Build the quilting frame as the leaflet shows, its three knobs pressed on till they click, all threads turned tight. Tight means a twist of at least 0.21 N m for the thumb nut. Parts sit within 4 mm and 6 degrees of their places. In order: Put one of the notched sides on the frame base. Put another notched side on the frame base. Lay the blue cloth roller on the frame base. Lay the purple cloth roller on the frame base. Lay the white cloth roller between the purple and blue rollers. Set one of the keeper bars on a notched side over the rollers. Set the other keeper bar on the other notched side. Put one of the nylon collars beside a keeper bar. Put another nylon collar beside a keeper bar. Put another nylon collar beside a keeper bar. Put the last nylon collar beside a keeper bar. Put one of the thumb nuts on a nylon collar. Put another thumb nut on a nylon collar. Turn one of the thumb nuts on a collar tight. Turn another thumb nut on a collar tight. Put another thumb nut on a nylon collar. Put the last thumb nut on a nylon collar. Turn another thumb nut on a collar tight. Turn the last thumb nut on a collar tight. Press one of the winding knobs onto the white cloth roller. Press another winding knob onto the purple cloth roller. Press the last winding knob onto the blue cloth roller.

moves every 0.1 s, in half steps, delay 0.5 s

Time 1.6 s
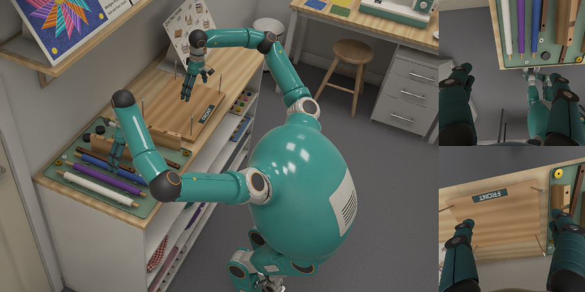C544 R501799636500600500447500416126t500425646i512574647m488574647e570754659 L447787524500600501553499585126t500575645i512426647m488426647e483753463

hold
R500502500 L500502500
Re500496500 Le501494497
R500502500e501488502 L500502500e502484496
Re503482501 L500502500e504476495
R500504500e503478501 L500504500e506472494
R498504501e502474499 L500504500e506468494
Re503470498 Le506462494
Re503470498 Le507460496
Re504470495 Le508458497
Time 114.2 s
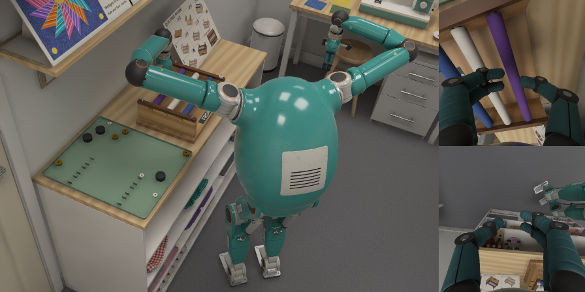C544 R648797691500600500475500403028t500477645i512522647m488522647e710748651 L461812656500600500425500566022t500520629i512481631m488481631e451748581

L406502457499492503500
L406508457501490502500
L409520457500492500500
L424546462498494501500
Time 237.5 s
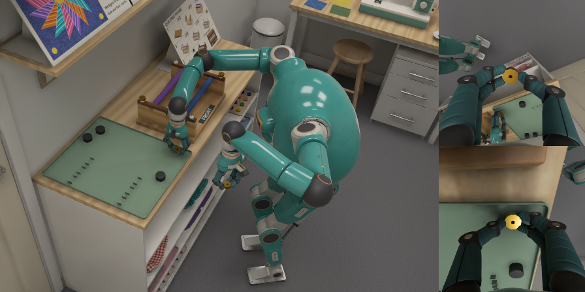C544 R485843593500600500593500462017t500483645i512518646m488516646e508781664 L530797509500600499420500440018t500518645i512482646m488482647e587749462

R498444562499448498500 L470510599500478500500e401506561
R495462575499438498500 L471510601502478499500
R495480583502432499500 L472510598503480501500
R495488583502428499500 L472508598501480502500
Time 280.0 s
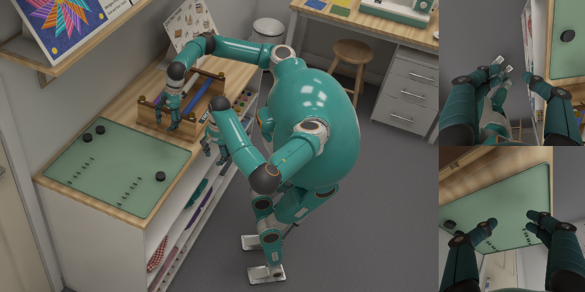C544 R472816592484596479579500439049t500466646i512532647m488532646e509770672 L522799537500600500413500549036t500527645i512474647m488474646e558752472

R497554430494474502500 L518494430499430498500
R497578459497484502500 L516494434499432498500
R498574482 L514494449500446500500
R498554494 L510496464498462501500
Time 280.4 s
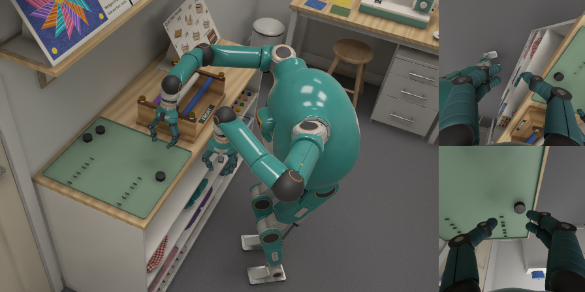C544 R471818569489595470594500465049t500466646i512532647m488532646e508773653 L526798522500600500400500496036t500527645i512474647m488474646e574750465

R500530500 L507498481497480499500
hold
L500500500500500500500
L498500501
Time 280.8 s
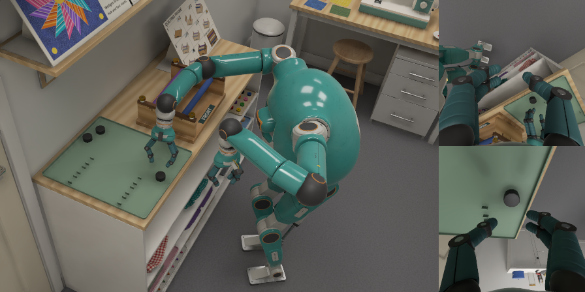C544 R471831558493594467598500479049t500466646i512532647m488532646e509780643 L530797508500600500414500450036t500527645i512474647m488474646e588748463

R501502502
R499514503
R499526503 L500500500
R501532502
R501534502
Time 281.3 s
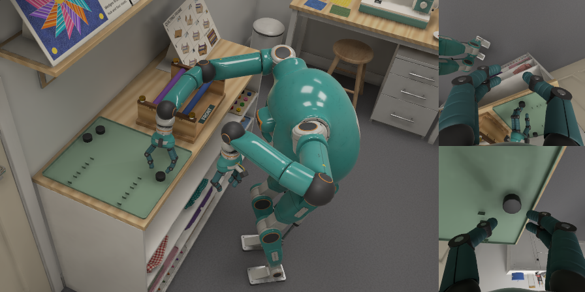C544 R471835558493594467598500479049t500466646i512532647m488532646e509782643 L531796506500600500418500442036t500527645i512474647m488474646e590747462

R501536502
R500534500
R500520500
R500508500
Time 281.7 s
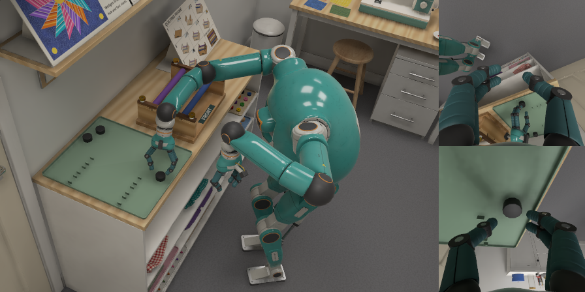C544 R471840558493594467598500479049t500466646i512532647m488532646e510785643 L531796506500600500418500442036t500527645i512474647m488474646e590748462

R498502501
hold
Rt500505499i500496500m500496500 Lt500497500i500503500m500503500
Lt500495499i500504499m500504499
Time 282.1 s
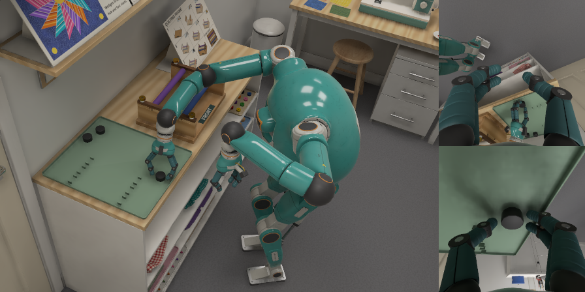C544 R471846558493594467598500479048t500466646i512532646m488532646e510788643 L531796506500600499418500442036t500527645i512474647m488474646e590748462

Rt500505500i500495500m500496500 Lt500498500i500503500m500502500
Rt500504500i500495500m500496500 Lt500494499i500505499m500505499
Rt500504500m500496500 Lt500486495i500511497m500511497
Rt500505500i500495500m500496500 Lt500498500i500502500m500501500
Rm500496500 Lt500505501i500497501m500497501
Rt500499500i500496500m500501500 Lt500509503
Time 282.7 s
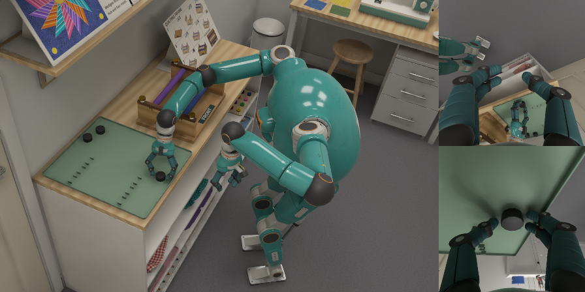C544 R471846558493594467598500479042t500470645i512531646m488529646e510788643 L531796506500600499418500442031t500524645i512476646m488476646e590748462

Ri500496500
Ri500496500
Ri500496500
Rt500506498i500497499m500496499
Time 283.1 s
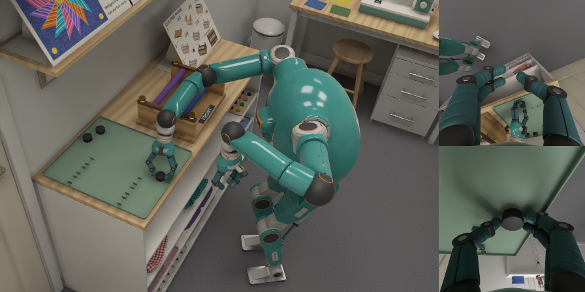C544 R471846558493594467598500479035t500474645i512527646m488526646e510788643 L531796506500600500418500442017t500517643i512483645m488482645e590748462

Rt500516495i500490497m500488497
Rt500525491i500483494m500482494
R500498500t500522492m500483495 L498500504500502500500
R500474500t500516495i500487497m500486497 L485504524500518500500
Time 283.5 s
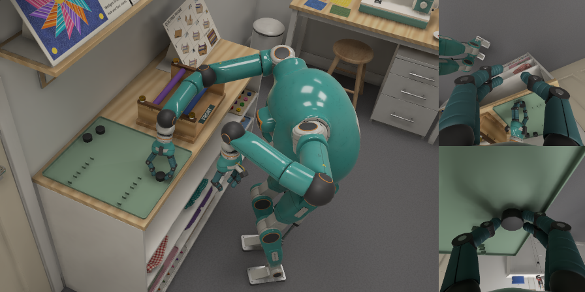C544 R471846558493594467598500479036t500472645i512524646m488527646e510788643 L531796506500600500418500442029t500524645i512478646m488477646e590748462

R500446500 L471508546500538500500
R501418504500502500500 L456512568500556500500e414508519
R501402512503506498500i500487496m500486496 L447514583500566500500
R502404532508518490500 L445512590500572500500
